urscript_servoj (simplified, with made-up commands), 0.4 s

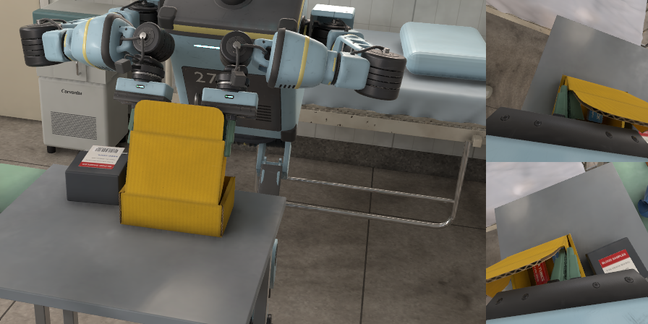R joints 122 30 -79 110 63 -95 82, 566 -103 171, 53 -2 -85, -9 -100 -3, 2. L joints 127 27 -84 108 65 -93 84, 566 87 172, 53 4 -85, 9 -100 1, 2. Torso joints 346. Base. Camera 1806 351 762, -89 -16 -44, -20 98 5
right: servoj([2.1360, 0.5181, -1.3831, 1.9137, 1.0994, -1.6597, 1.4294])
right: rq_move(250)
left: servoj([2.2084, 0.4709, -1.4660, 1.8820, 1.1359, -1.6243, 1.4649])
left: rq_move(250)
set_torso([0.346])
set_base([0.000, 0.000, 0.0000])

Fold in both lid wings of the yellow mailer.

right: servoj([2.0356, 0.5600, -1.6342, 2.2819, 0.4437, -1.7048, 1.7798])
right: rq_move(254)
left: servoj([2.1159, 0.4919, -1.7077, 2.2436, 0.4949, -1.6978, 1.8444])
left: rq_move(255)
set_torso([0.345])
set_base([0.000, 0.000, 0.0003])
